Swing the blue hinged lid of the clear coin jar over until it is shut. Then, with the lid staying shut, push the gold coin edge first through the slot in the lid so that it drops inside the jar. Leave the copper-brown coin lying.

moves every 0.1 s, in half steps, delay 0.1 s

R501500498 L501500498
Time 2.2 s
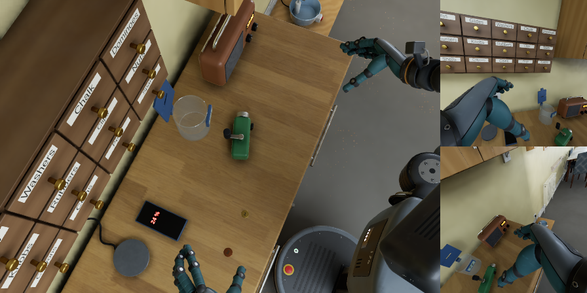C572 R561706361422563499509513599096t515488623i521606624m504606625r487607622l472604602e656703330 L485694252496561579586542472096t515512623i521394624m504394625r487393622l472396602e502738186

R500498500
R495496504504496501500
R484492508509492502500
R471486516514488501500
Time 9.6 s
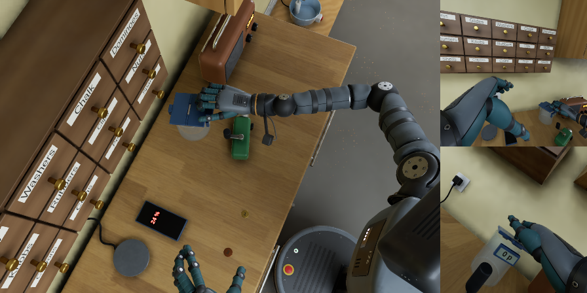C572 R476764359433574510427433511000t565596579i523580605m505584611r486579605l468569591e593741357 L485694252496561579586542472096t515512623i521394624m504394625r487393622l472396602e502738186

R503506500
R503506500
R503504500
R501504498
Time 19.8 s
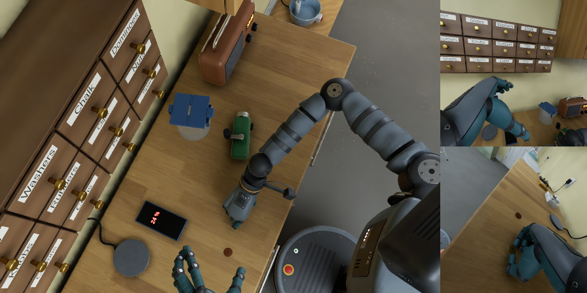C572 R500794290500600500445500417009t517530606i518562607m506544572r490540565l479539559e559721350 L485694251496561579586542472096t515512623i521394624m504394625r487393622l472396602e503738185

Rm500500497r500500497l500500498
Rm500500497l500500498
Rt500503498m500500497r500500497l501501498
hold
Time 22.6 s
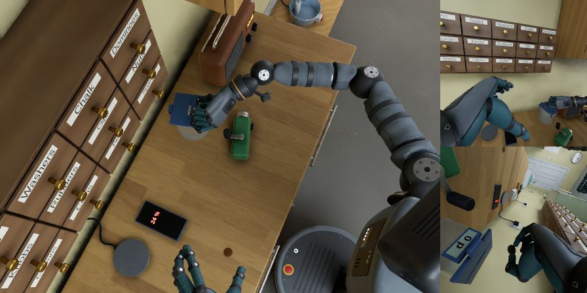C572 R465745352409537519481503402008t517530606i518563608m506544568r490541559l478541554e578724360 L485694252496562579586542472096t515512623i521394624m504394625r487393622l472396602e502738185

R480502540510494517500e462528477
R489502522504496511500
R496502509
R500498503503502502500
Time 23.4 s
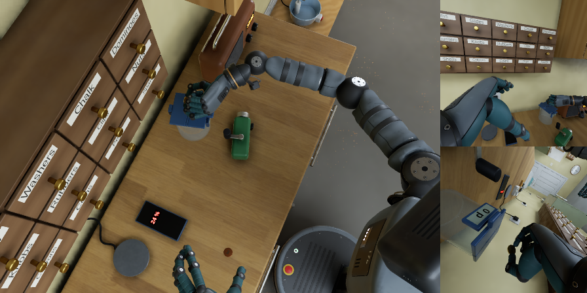C572 R460745361405524517484507402008t517530606i518563608m506544568r490541559l478541554e571730356 L485694252496561579586542472096t515512623i521394624m504394625r487393622l472396602e503738185

hold
hold
R502504497
R501512498
R501524498e484522488
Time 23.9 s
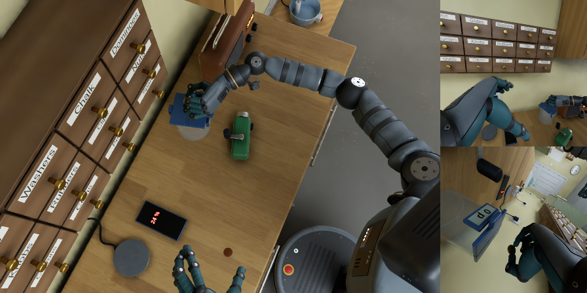C572 R460746361405524517484507402008t517530606i518563608m506544568r490541559l478541554e571730355 L485694252496561579586542472096t515512623i521394624m504394625r487393622l472396602e503738185

R500532497
R501534496499498502500
R502530497
R502524497500500500500
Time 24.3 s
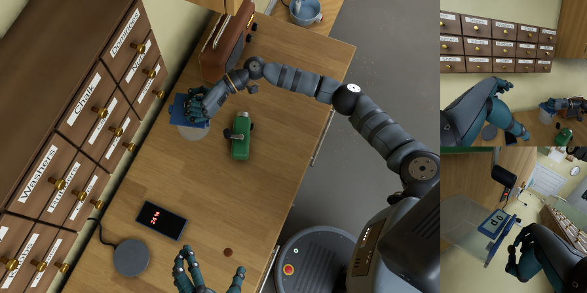C572 R459753360404524516485507401008t517530606i518563608m506544568r490541559l478541554e569735353 L485694252496561579586542472096t515512623i521394624m504394625r487393622l472396602e502738185

R504514498
R507512498
R507510498
R506506499
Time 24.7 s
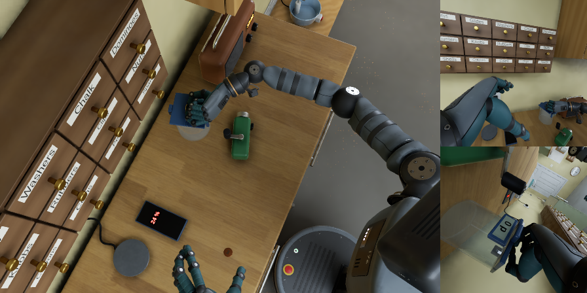C572 R460757360404524516485507401008t517530606i518563608m506544568r490541559l478541554e569737352 L485694252496561579586542472096t515512623i521394624m504394625r487393622l472396602e502738185

R504506498
R504506498
hold
R504500498
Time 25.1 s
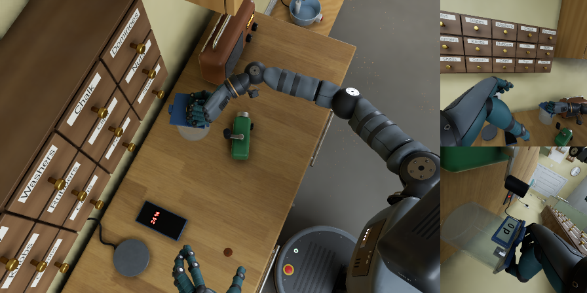C572 R460759360404524517485507401008t517530606i518563608m506544568r490541559l478541554e569738352 L485694252496561579586542472096t515512623i521394624m504394625r487393622l472396602e502738185

hold
hold
hold
hold
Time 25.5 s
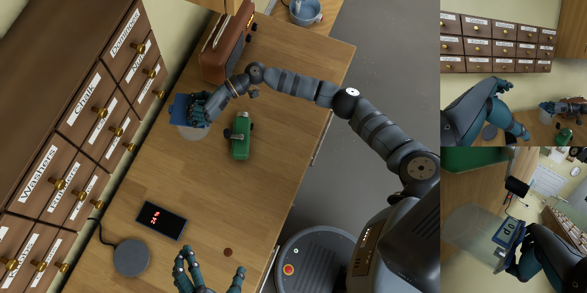C572 R460759360404524516485507401008t517530606i518563608m506544568r490541559l478541554e569738352 L485694252496561579586542472096t515512623i521394624m504394625r487393622l472396602e502738185

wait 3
R504496498t499500500i500498499
Rt500499500i500499500
R503496500i500501500
R503494500t500498500i499502500
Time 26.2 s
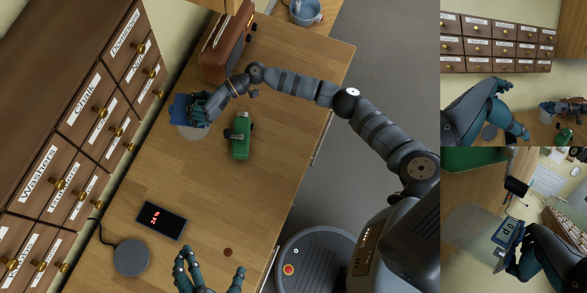C572 R460758360404524516485507401008t517530607i518562608m506544568r490541559l478541554e569738352 L485694252496561579586542472096t515512623i521394624m504394625r487393622l472396602e502738185

Rt500496500i499506500m500500502r500500502l500500501
R504494498t499491501i499510500m500500504r500499503l500500502
R504492498t498487503i498514500m500500505r500498503l500500503
R505486496t497484509i498516508m500500504r500499503l500500502
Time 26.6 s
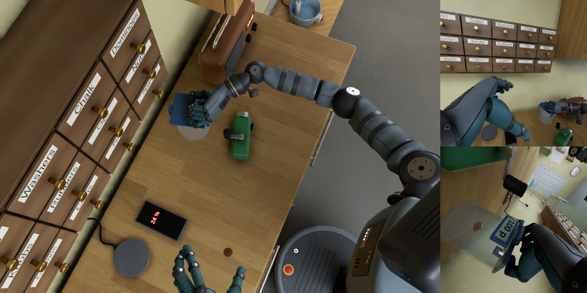C572 R460758360404524516485507401016t517525607i517568608m506544570r490541561l478541555e569738352 L485694252496561579586542472096t515512623i521394624m504394625r487393622l472396602e502738185

R512478497498500496500t498488509i499512510l500500502
R525470496499500492500r500501503l501498503
R543462492499500484500t499498503m500500501
R557456490497502478500l500499501
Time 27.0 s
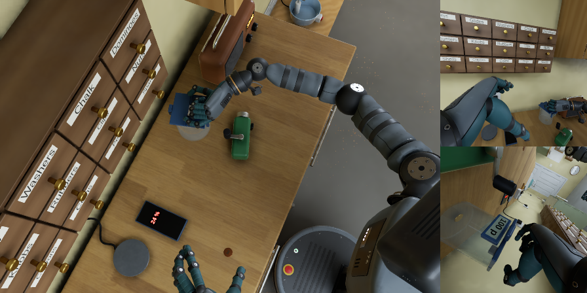C572 R462754360405526516485506401040t514509616i515585617m506544573r490540564l478541557e573735355 L485694252496561579586542472096t515512623i521394624m504394625r487393622l472396602e502738185

R571458488495502474500t501500500
R578460485494502471500
R571466488496502472500l500500501
R557472490497502478500
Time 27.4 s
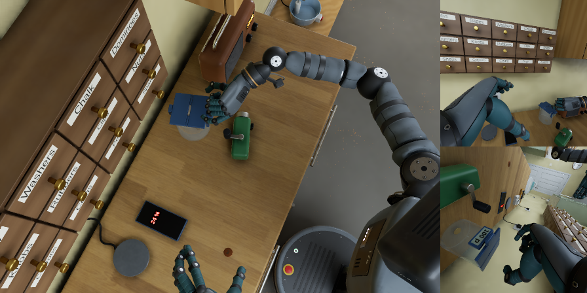C572 R477745357412545517485507401041t515509617i515585618m506544574r491540566l478539559e585726361 L485694252496561579586542472096t515512623i521394624m504394625r487393622l472396602e502738185

R540480492497500483500
R525488496498500489500
R512496497
hold
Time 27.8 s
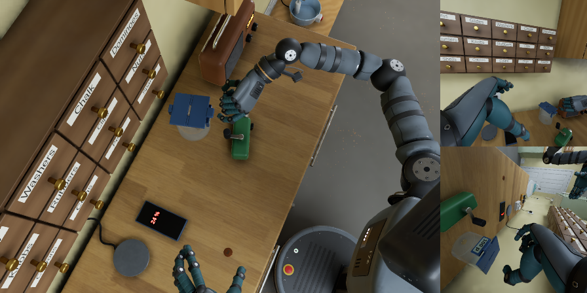C572 R487741356420557517485507401041t515508617i515585618m506544574r491540566l478539560e591721363 L485694252496561579586542472096t515512623i521394624m504394625r487393622l472396602e502738185

R501498498
hold
hold
hold
